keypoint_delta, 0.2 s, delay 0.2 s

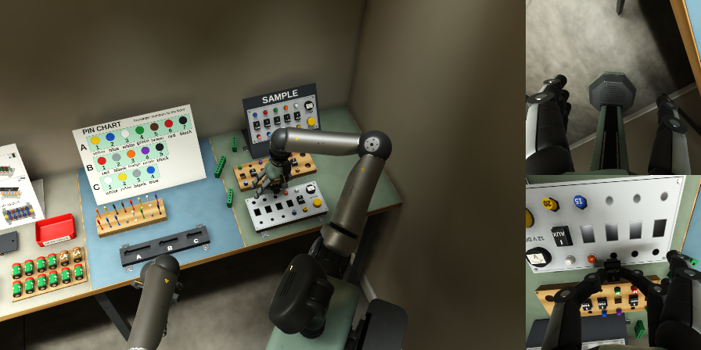R 47 1447 1018, -5 100 -1, -95 -5 -31, 14, tips 0 -17 144, 23 81 143, 0 15 146, -23 81 143. L -290 1438 556, 0 100 0, 38 0 93, 126, tips 0 76 145, 23 -74 147, 0 -74 147, -23 -74 147. Base. Camera 2385, 0 80 59, 100 0 0

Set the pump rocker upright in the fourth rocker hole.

R550511464486499495513500504t500514494i500497501m500478490r500497501 L500500500500500500500500500 B500500500
